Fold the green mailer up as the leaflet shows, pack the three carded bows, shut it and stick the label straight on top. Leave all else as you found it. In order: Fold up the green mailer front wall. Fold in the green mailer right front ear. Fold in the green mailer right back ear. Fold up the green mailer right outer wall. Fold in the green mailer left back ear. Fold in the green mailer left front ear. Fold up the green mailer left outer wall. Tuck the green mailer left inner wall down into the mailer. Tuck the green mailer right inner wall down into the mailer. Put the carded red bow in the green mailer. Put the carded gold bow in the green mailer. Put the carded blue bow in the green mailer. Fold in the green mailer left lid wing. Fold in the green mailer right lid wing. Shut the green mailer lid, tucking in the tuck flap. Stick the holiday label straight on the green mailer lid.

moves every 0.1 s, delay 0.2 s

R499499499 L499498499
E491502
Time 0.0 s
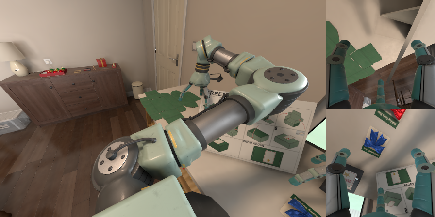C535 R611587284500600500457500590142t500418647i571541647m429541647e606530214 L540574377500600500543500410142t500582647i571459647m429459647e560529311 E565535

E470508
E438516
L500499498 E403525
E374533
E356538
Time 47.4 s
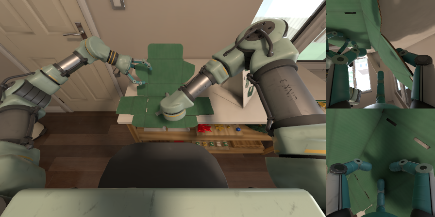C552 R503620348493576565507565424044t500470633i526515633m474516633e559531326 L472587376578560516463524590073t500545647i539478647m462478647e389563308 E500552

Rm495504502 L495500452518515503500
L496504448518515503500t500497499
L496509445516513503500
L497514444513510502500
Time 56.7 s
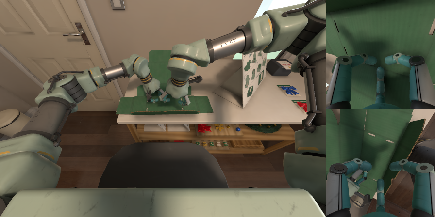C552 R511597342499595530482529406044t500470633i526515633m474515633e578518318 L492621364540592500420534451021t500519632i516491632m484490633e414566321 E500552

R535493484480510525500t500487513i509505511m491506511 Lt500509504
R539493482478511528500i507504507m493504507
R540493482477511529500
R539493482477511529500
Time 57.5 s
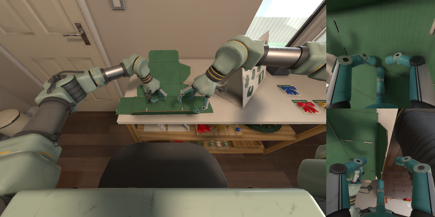C552 R528594333458591498462481409073t500456647i539522646m461522647e615537302 L492621364540592500420534451022t500519632i516491632m484490633e413566321 E500552

R533513479481509524500
R527531477485507519500 Lt500507504
R513544481490504512500
R498548487e503522494
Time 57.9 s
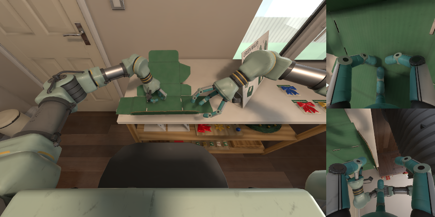C552 R539593326432572484463448423074t500455647i539522646m461522647e629549286 L492621365540592500420534451022t500519632i516491632m484490633e413566321 E500552

R482535497498501502500
R473518507
R475503518 Lt500506503
R480495528
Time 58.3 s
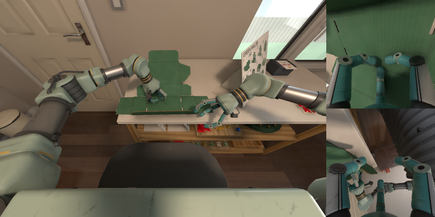C552 R541607322424562481467438429074t500455647i539522646m461522647e632558282 L492621365540592500420534451021t500519633i516491632m484490633e413566321 E500552

R483492533
R481492533
R474494528 Lt500506504
R469496522
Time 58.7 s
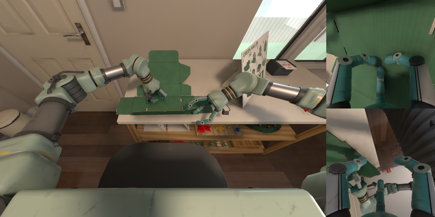C552 R534608329424563481466438429074t500455647i539522646m461522647e627558290 L492622365540592500420534451021t500519632i516491632m484490633e413566321 E500552

R464498512
R462499502t500499500
R464501492
R470502487
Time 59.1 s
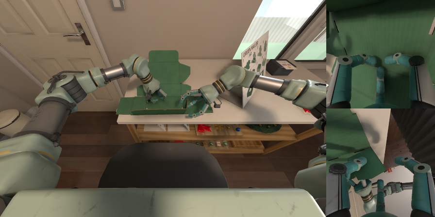C552 R526606337425563481466438429073t500456647i539522646m461522647e619559299 L492622365539592500420534450021t500519633i516491632m484490633e413566321 E500552

R483495491
R497485498
R508472505
R515462508e505478497
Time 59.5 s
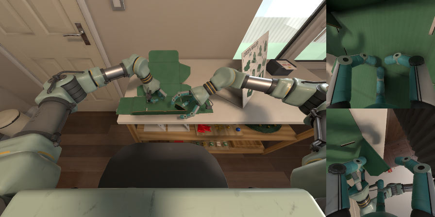C552 R516607334425563481466438429074t500454647i539522646m461522647e616559303 L492622364539592500420534450021t500519633i516491632m484490633e413566321 E500552

R517455508t500501500e506476495
R517454506
R512465504
R506480502
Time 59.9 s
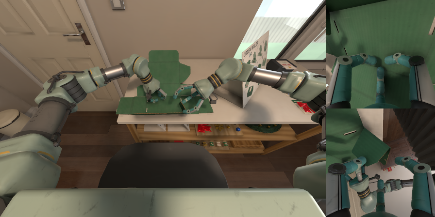C552 R520597337425563481466438429074t500454647i539522646m461522647e617553302 L492621364539592500420534450021t500519633i516491632m484490633e413566321 E500552

Lt500507503
hold
hold
hold
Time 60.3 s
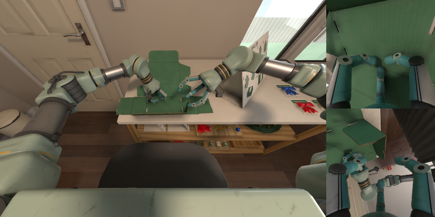C552 R523589338424563481466438429074t500455647i539522646m461522647e619550300 L492622365540592500420534451021t500519633i516491632m484490633e413566321 E500552

hold
R499499499
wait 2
R506504520504510496500
R514510541509519492500
R521514560513528488500
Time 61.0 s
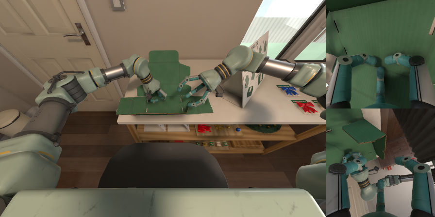C552 R523589338424563481466438429074t500455647i539522646m461522647e619550300 L492622364539592500420534450021t500519633i516491632m484490633e413566321 E500552

R523516566514530487500
R523517567514531487500
R522519565514530487500
R519531558512525490500e487500513
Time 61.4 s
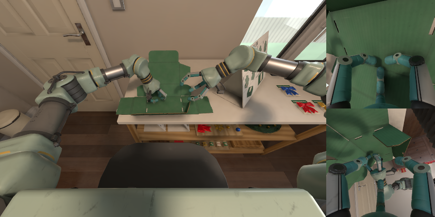C552 R528593354430571506444450434074t500455647i539522646m461522647e619548300 L492622365539592500420534451021t500519633i516491632m484490633e413566321 E500552

R514543547509518493500e485509515
R504552531505510496500e484521517
R494550516e484524516
R482534503
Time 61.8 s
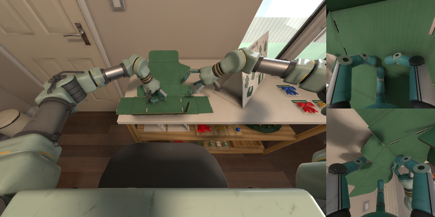C552 R535602374444575534422466447074t500455647i539522646m461522647e616546303 L492621365539592500420534451021t500519632i516491632m484490633e413566321 E500552

R475516492501501499500 Lt500506504
R475498482
R481487475
R483482471
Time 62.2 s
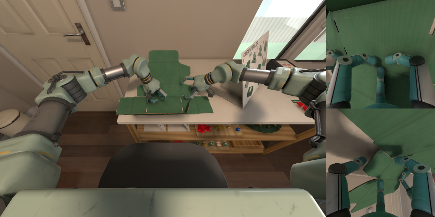C552 R532615378447576537420468450074t500455647i539522646m461522647e611552307 L492622364539592500420534450021t500519632i516491632m484490633e413566321 E500552

R482481471 Lt500506503
R476483474t500502500
R471486479t500502500e490491508
R466492486e481495515 Lm499500500
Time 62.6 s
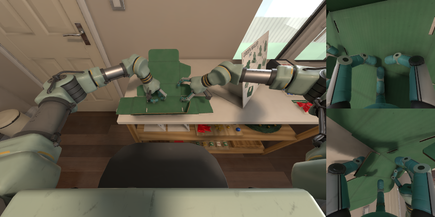C552 R526611370447576538419469450075t500454647i539522646m461522647e612549306 L492622364539592500420534451021t500519633i516491632m484490633e413566321 E500552

R464497494t500503500e477497518
R465502501e474503520
R470504505e475503518
R482496504t500503499
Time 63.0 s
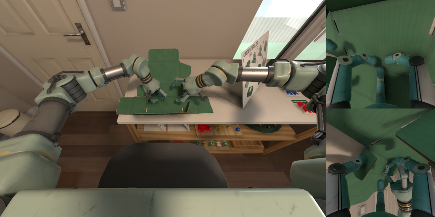C552 R517607365447576538419469450075t500454647i539522646m461522647e608546310 L492621364540592500420534451021t500519633i516491632m484490632e413566321 E500552

R495485500
R507470496
R514460494t500501500
R517453494
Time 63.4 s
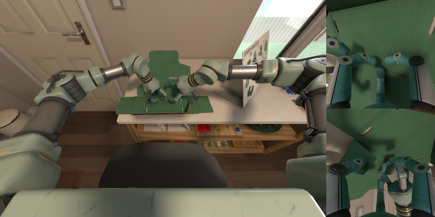C552 R510606366447576538419469450073t500456646i539522646m461522647e603545313 L492621364540592500420534450021t500519633i516491632m483490632e413565321 E500552

R518453492499501501500e517476483
R523467484495508506500t500499500e524486478
R529484473491516512500
R534499465487523516500t500498500
